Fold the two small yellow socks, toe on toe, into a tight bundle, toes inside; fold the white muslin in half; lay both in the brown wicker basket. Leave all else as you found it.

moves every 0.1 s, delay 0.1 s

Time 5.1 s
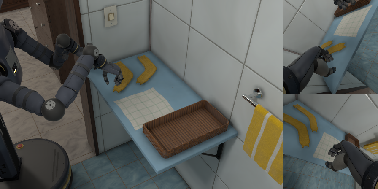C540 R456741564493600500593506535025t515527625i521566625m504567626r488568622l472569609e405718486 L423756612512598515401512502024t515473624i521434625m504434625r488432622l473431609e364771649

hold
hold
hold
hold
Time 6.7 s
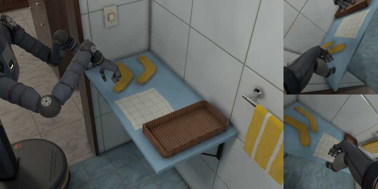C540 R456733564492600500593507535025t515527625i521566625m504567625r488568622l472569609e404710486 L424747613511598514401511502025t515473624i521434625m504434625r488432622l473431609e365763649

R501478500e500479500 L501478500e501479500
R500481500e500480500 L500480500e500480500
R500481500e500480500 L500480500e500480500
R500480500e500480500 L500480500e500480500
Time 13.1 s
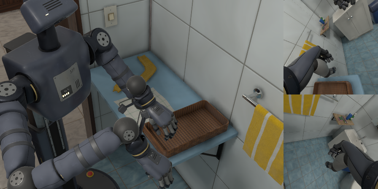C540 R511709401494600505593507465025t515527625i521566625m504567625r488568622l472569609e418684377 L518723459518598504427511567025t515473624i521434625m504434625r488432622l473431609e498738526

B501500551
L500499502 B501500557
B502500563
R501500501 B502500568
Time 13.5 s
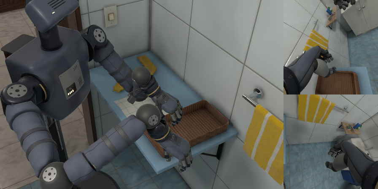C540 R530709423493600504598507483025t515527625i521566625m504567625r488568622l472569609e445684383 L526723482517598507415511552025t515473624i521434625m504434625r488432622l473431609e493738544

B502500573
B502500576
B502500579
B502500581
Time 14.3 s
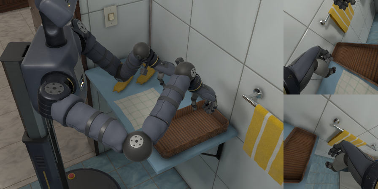C540 R556709487492600501596507527025t515527625i521566625m504567625r488568622l472569609e494684411 L527723538512598513401511510025t515473624i521434625m504434625r488432622l473431609e472738577

B502500578
B502500575
B501500571
B501500565
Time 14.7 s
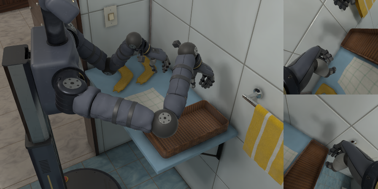C540 R557709523492600499587507549025t515527625i521566625m504567625r488568622l472569609e515684435 L518723566509598516401511487025t515473624i521434625m504434625r488432622l473431609e455738592

B502500560
B502500553
B501500547
R500500499 L500500499 B501500539
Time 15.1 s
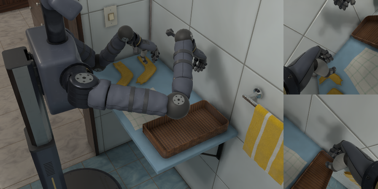C540 R552709552493600497576507564025t515527625i521566625m504567625r488568622l472569609e529684461 L505723587505598517406511468025t515473624i521434625m504434625r488432622l473431609e436738601

B501500532
R500500498 B501500524
L501500499 B500500515
R501500498 L501500498 B500500506
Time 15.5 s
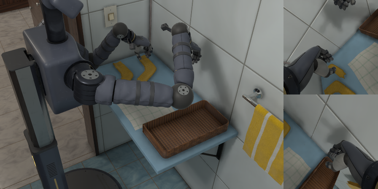C540 R549709563493600497571507570025t515527625i521566625m504567625r488568622l472569609e533684470 L499723594504598518408511461025t515473624i521434625m504434625r488432622l473431609e429738603

hold
L500499499
hold
hold
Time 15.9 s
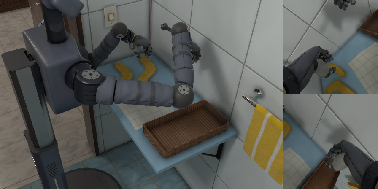C540 R549709563493600497571507570025t515527625i521566625m504567625r488568622l472569609e533684470 L499723594504598518409511461025t515473624i521434625m504434625r488432622l473431609e429738603

R490506508500498500500 L498507515502495501500e492498511
R480513516500496499500 L495515530503489502500e485499516
R470518524500494499500 L493522543504484503500e481501515
R465521529501493499500 L493526551505481504500
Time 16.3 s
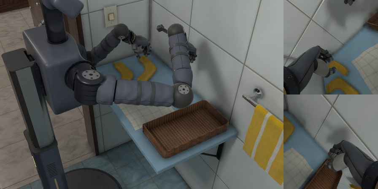C540 R541714569494600496567507574025t515527625i521566625m504567625r488568622l472569609e532687475 L497729605498598522415510449025t515473624i521434625m504434625r488432622l473431609e424738608

R463522530501493499500 L493527555506480505500
R463524529501493499500 L493528555506480505500
R463526531501492499500 L493528554505481505500
R463529534501492499500 L495528553503484504500
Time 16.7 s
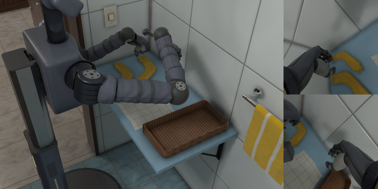C540 R525725582496600497558505581025t515527625i521566625m504567625r488568622l472569609e530693486 L494741629483595526433509426025t515473624i521434625m504434625r488432622l473431609e417737612

R467534537501493499500e488515532 L498529553499489501500
R471539539501493499500e485516532 L502530551496495498500
R476541540501493499500e482518532 L506528546494501495500
R479543540501493499500e479519532 L508526541493505493500
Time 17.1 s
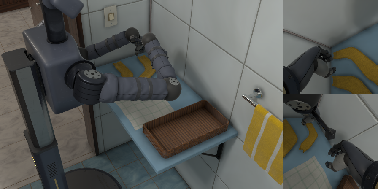C540 R512741599498600498549503587025t515527625i521566625m504567625r488568622l472569609e523700501 L494753651482596520440505420025t515473624i521434625m504434625r488432622l473431609e413736615

R481544539501494499500e477518532 L509525539492507493500
R482543539502494499500 L509525538491507492500
R482543540502494499500e473512533 L510524538491506492500
R482542538501494499500e472504534 L509523536492506493500
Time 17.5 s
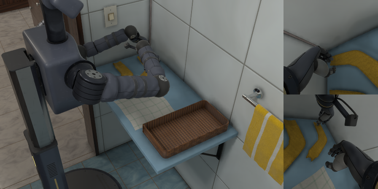C540 R505758614498600499542502591025t515527625i521566625m504567625r488568622l472569609e515706512 L497764666492599509434502425025t515473624i521434625m504434625r488432622l473431609e410735618

R486534531501495499500e474503529 L508519530493505494500
R490525523502496499500e477505521 L506514522495504495500
R495513512 L504507510
R499504503 L502501502
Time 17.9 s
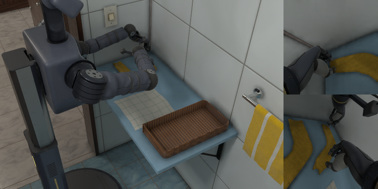C540 R499771627500600499535501594025t515527625i521566625m504567625r488568622l472569609e503708524 L500772678499600500430500429025t515473624i521434625m504434625r488432622l473431609e413731621

hold
hold
R501510499502500499500 L501510499501501498500
R501519499504500498500 L500519498502501497500
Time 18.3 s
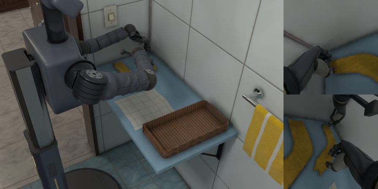C540 R499772627500600501535499594025t515527625i521566625m504567625r488568622l472569609e502709525 L501772677500600501429501429025t515473624i521434625m504434625r488432622l473431609e413731622

R501520498504500499500 L500520498
R501515499 L500514499501500499500
R501513499501500499500 L500513499
R500511500 L500512499
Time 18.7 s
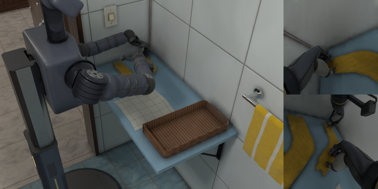C540 R499780627502600505535494594025t515527625i521566625m504567625r488568622l472569609e500714523 L501780677503600503429504430025t515473624i521434625m504434625r488432622l473431609e412733619

R499507500 L500507500
hold
hold
Rt501500500
Rt501505500i500496500m500495500r500495500l500496500 Lt500498501i500503500m500504500r500504500l500504500
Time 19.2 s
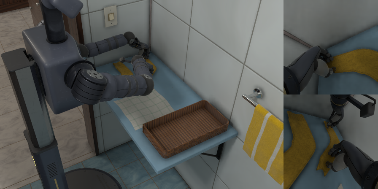C540 R499782627502600505535494594025t514527624i521566625m504567625r488568622l472569609e499715524 L501782677503600503429504430024t515473624i521434625m504434625r488432622l473431609e413734619

Rl500495500 Lt500497501m500505500r500505500l500505500
Rt501505500i500495500m500495500r500495500l500495500 Lt500496500i500504500m500505500r500505500l500505500
Rt500505500i500495500m500494500r500495500l500495500 Lt500494500i500504500m500505500r500505500l500505500
Rt500504500i500495500m500495500r500495500l500495500 Lt500494500i500504500m500505500r500505500l500505500
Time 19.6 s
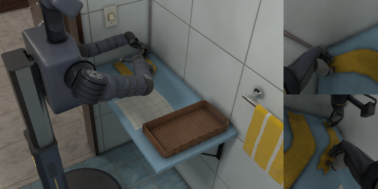C540 R499782627502600505535494594015t515532624i521561625m504561626r488562622l472564609e499715524 L501782677503600503429504430016t515470624i521438625m504439625r488438622l472436609e413734619

Rt500504500i500495500m500494500r500495500l500495500 Li500504500m500505500r500505500l500505500
Rt500505500i500495500m500494500r500494500l500494500 Lt500495500i500504500m500506500r500505500l500505500
Rt500505500i500495500m500494500r500494500l500494500 Lt500494500i500504501m500506500r500505500l500505500
Rt500505500i500495500m500494500r500494500l501494500 Lt500494499i500504500m500506499r500505500l500505500
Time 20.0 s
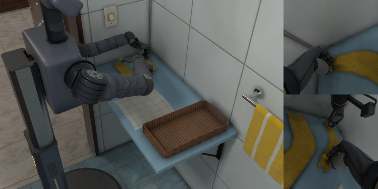C540 R499782627502600505535494594003t515537625i521556626m504554626r488555622l472557609e499715524 L501782677503600503429504430005t515464625i521442626m504446626r488444622l472443609e413734619

Rt500505500i500494500m500494500r500494500l501494500 Lt500494500i500506500m500506500r500505500l500505500
Rt500505500i500494499m500494499r500494500l500494500 Lt500494500i500507500m500506500r500505500l500505500
Rt501506500i500493498 Lt500494500i500506500r500506500l500505500
Rt501508499 Lt500493499i500507498
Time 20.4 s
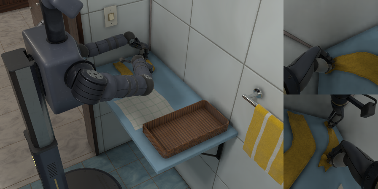C540 R499782627502600506535494594000t514539626i522552626m504548626r487548622l472550610e499715524 L501782677503600503429504430000t515461626i521447626m504450627r487450622l472449609e413734619

Rt501506498i499495498 Lt500492497i500505498m500504498
Rt501511496i499492498m500497499 Lt501487496i499507498m500505498
Rt502514495i499491497m500496498 Lt501483495i499507498m501506497
R501501500i499491497 L500501500
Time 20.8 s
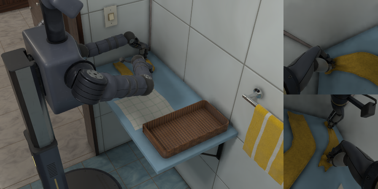C540 R499782627502600505535494594000t514540625i522552626m504547626r487547622l472549609e499715524 L501782677503600503429504430000t515462626i521449626m503451627r487453622l472451609e413734619

R502493502499500501500 L500493500
R503482504498500501500 L501483500499500501500i499508497
R503473504498500501500 L501473499499500501500
R502469504498500501500 L501469498499500501500
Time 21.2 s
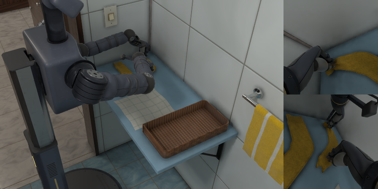C540 R500777628501600503535496594000t514544624i522550626m503547625r488547622l472549609e500713524 L501777677502600502429503430000t515461626i522449626m504451627r487453622l472451609e412733620

R502471504497500501500e505482508 L501471499498500501500
R502476504497500501500e504483507 L501475500
R502487503t501499500i499500500m501504500r500504500l501504500 L500486500499500501500
R500495501
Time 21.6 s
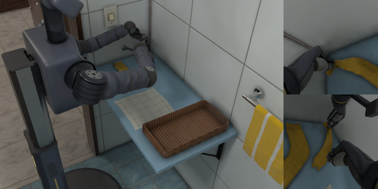C540 R501765629500600500535500594000t514544624i522551626m503548625r488548622l472549609e502705527 L501765676500600500429500430000t515461626i522449626m504451627r487453622l472451609e414730622

Rm501503500
Rt501502500i500497499m500501500
Rt501504499i500497499m500499500
hold
Rt501502499i500498499
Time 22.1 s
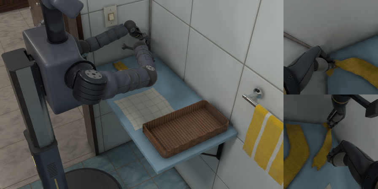C540 R501765629500600500535500594000t514543624i522552626m504550626r487551622l473553609e503705527 L501765676500600500429500430000t515461626i522449626m504451627r487453622l472451609e414730623

hold
hold
Rt501503499
hold
Rm500499499
hold
hold
Rt501503499i499497499
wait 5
Ri500498499
hold
hold
Rt500502499
Rt500495500i500504501m500505501r500506500l499506500
Rt500485500i500513501m500515502r500511500l499511500
Rt500481500i500518501m500518500r500516500l500515500
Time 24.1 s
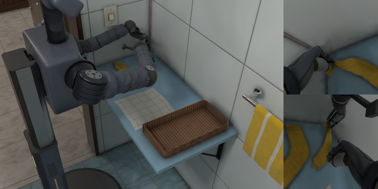C540 R501765629500600500535500594000t514543624i522553626m504551625r487552622l473554609e503705527 L501765676500600500429500430000t515461626i522449626m504451627r487453622l472451609e414730623

Ri500516500m500513499r500510499l500510500
Ri500507499m500507499r500508500l501509500
Rr500504500l500505500
hold
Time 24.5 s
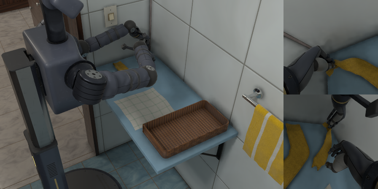C540 R501765629500600500535500594030t514524624i522570626m504568625r487567621l473569610e503705527 L501765676500600500429500430000t515461626i522449626m504451627r487453622l472451609e414730623

Rt501501501i499499500
R500499500
R500501500
R499506501501500500500
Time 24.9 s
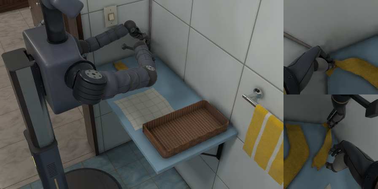C540 R501765629500600500535500594029t515525625i521569626m504569625r487569622l472572609e502705527 L501765676500600500429500430000t515461626i522449626m504451627r487453622l472451609e414730623

R499511502502500499500
R499513502
R499513503502500499500
R499513502
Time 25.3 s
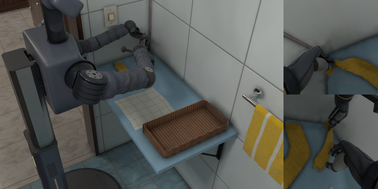C540 R500771630501600502535498594029t515525625i521569626m504569625r487569622l472572609e500708528 L501765676500600500429500430000t515461626i522449626m504451627r487453622l472451609e414730623

R499513502502500500500
R499513502
R498513502502500499500
R499513502
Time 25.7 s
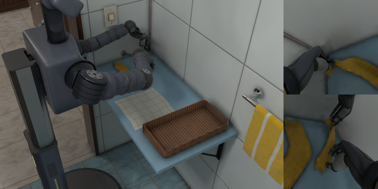C540 R500776631501600504535496594029t515525625i521569626m504569625r487569622l472572609e498710528 L501765676500600500429500430000t515461626i522449626m504451627r487453622l472451609e414730623

R500513502
R500513501501500500500
R499511500
R500506500
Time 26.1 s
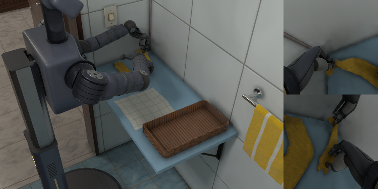C540 R500782632502600506535494594029t515525625i521569626m504569625r487569622l472572609e494713529 L501765676500600500429500430000t515461626i522449626m504451627r487453622l472451609e414730623

hold
hold
Rt501502500i500497500m500498500r500498500l500498500
Rt501505500i500493500m500495500r500495500l500495500
Rr500495500
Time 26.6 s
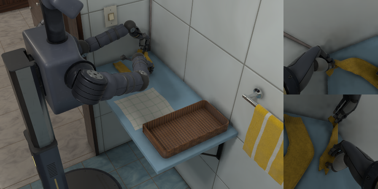C540 R500782632502600506535494594027t515526625i521567626m504568625r487568622l472571610e494713529 L501765676500600500429500430000t515461626i522449626m504451627r487453622l472451609e414730623

Rt500505500i500493500m500495500r500495500l500495500
Rt500505500i500493500m500495500r500495500l500494500
Ri500493500m500495500r500495500l500494500
Rt500505500i500493499m500495500r500495500l500494500
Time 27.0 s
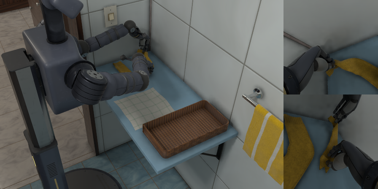C540 R499782632502600506535494594013t515532625i521558626m504561625r487561622l472563610e494713529 L501765676500600500429500430000t515461626i522449626m504451627r487453622l472451609e414730623

Rt500505500i500493499m500495500r500494500l500494500
Rt500505500i500493499m500495500r500494500l500494500
Rt500505500m500495500r500494500l501494500
Rt500505500i500495499m500495500r500494500l501494500
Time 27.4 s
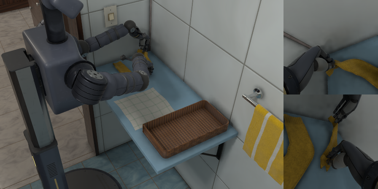C540 R499782632502600506535494594003t515536625i521551626m504556626r487555622l472556610e494713529 L501765676500600500429500430000t515461626i522449626m504451627r487453622l472451609e414730623

Rt500506500m500494500r500494500l500494500
Rt500505500m500494500r500495500
Rt501505499i500498499m500496500
Rt501510497i499494498m500498499
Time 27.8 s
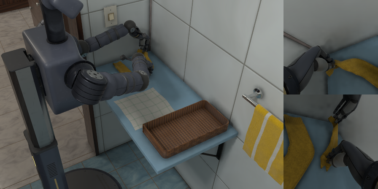C540 R499781632502600506535494594000t514537626i522551626m504550626r487548622l472550610e494713529 L501765676500600500429500430000t515461626i522449626m504451627r487453622l472451609e414730623

Rt502515495i499492497m500498498
hold
R501495499
R501485499
R502476498499500500500e514487497
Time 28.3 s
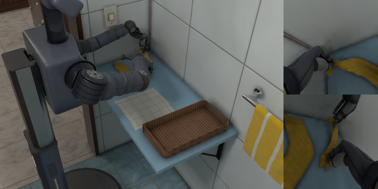C540 R500780632502600506535494594000t515538625i522551626m504550625r487547622l472549610e495713529 L501765676500600500429500430000t515461626i522449626m504451627r487453622l472451609e414730623

R502472495497500501500
R502472494496500501500
R501474494497500502500
R501482496498500501500
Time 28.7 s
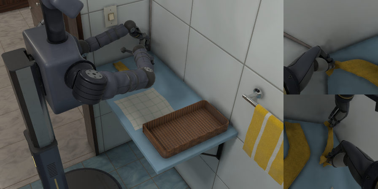C540 R500768630501600502535498594000t515538625i522551626m504550625r487547622l472549610e500708527 L501765676500600500429500430000t515461626i522449626m504451627r487453622l472451609e414730623

R501493498
R500499499499500500500
hold
hold
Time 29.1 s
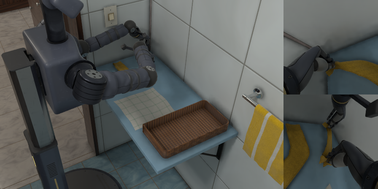C540 R501765629500600500535500594000t515538625i522551626m504550625r487547622l472549610e502705527 L501765676500600500429500430000t515461626i522449626m504451627r487453622l472451609e414730622

hold
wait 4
Le504503495
R500500500 Le509508488
Le513510484
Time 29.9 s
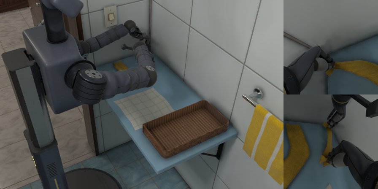C540 R501765629500600500535500594000t515538625i522551626m504550625r487547622l472549610e502705527 L501765676500600500429500430000t515461626i522449626m504451627r487453622l472451609e415731620

Le514509483
hold
hold
Le502501498
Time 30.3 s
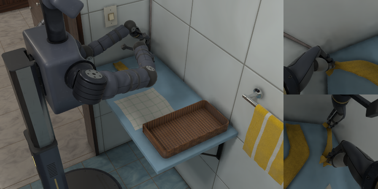C540 R501765629500600500535500594000t515538625i522551626m504550625r487547622l472549610e502705527 L501765676500600500429500430000t515461626i522449626m504451627r487453622l472451609e419734616

hold
hold
hold
hold
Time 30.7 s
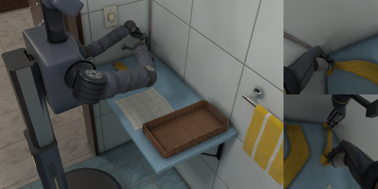C540 R501765629500600500535500594000t515538625i522551626m504550625r487547622l472549610e502705527 L501765676500600500429500430000t515461626i522449626m504451627r487453622l472451609e420734615

hold
R489499493500499500500 L488498493503499503500
R477498486500498500500 L476496486506498506500
R469496481500498500500 L469495481507497507500
R466496479500497500500e509504488 L466495479507497508500
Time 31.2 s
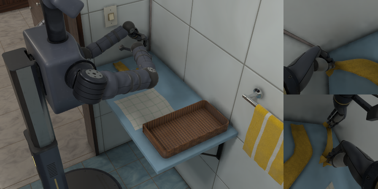C540 R494765626500600500533500594000t515538625i522551626m504550625r487547622l472549610e505708523 L495764673494600506430500428000t515461626i522449626m504451627r487453622l472451609e412739613

R466498478500497500500e508504489 L465497479507498508500
R467500478500497500500e505506490 L466499481507498508500
R468502479e503507491 L468501481507497508500
R469504479499498501500 L468502481506497508500
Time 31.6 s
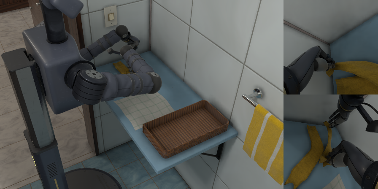C540 R481764617501600501530499595000t515538625i522551626m504550625r487547622l472549610e507709519 L481763665484598515433500426000t515461626i522449626m504451627r488453622l472451609e403743610

R470506479499497501500 L469505482506498508500
R472509480500497500500e495517492 L471508483506498508500
R478514485500498500500e490523491 L478512487504498506500
R485518491e489520494 L485515492503498504500
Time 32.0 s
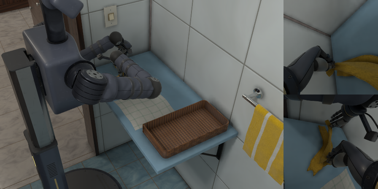C540 R468767608500600501526499596000t515538625i522551626m504550625r487547622l472549610e507714516 L467765657473593523435500424000t515461626i522449626m504451627r487453622l472451609e392747606

R493522498 L494519496
R499524503 L500521499500500502500
R502523505e489514497 L502520501
R502520504e487517496 L503517502500500500500
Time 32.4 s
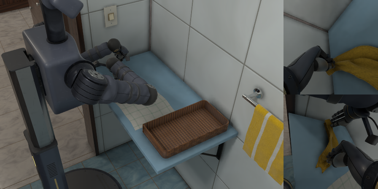C540 R464776606500600500526500597000t515538625i522551626m504550625r487547622l472549610e502721514 L463773655469591525437500423000t515461626i522449626m504451627r488453622l472451609e388748602

R501512502e492511497 L502510501
Re497504499
Rm501498499 L500500499
hold
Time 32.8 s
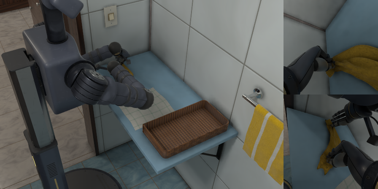C540 R465781608500600500526500597000t515538625i522551626m504549625r487547622l472549610e499726513 L464777656468591525437500423000t515461626i522449626m504451627r488453622l472451609e388748602

Rt501513496 Lt501484495m500505497
Rt501507498i499498499m500504500r499506500l499505500 Lt501493497i499500499m499497498r499493501l498494501
Rt501494499i500511500m500513500r500514501l498513501 Lt500509499i500486501m499485500r499479502l498484502
R500500500t501485499i499517500m500520500r499522500l499520500 Lt500521498i499477500m500476499r499470501l499476501
Rt501482499i499519500r500516500l501519500 Lt500523499i500477500m501481500r500479500l502477499
